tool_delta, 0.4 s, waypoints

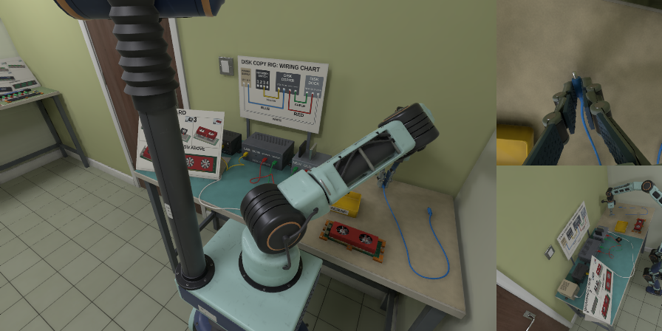R 530 628 797, 1 100 0, 100 -1 -9, 10. Base. Camera 1527, -1 56 83, 100 2 0

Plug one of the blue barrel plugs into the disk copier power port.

R497486417500500502490 B500500500
